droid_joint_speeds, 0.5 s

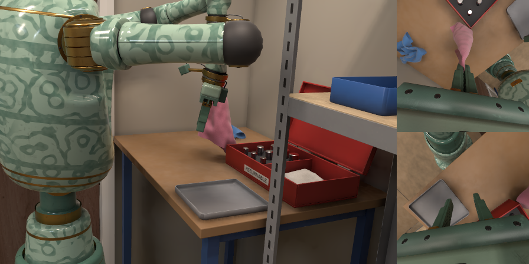R joints 101 43 -99 119 -105 93 -109, 368 -133 174, -17 15 -98, 43 90 6, 44. L joints 104 18 -78 81 -135 135 -43, 501 75 313, 0 0 -100, -84 -54 0, 2. Torso joints 371. Base. Camera -117 -1179 449, 40 88 -25, 91 -40 5

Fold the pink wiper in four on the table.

[-0.18, 0.01, 0.11, -0.15, 0.15, -0.07, 0.47, 0.60, 0.08, 0.01, -0.02, 0.06, 0.08, 0.02, 0.44, 1.00, 0.003, 0.000, 0.000, 0.000]
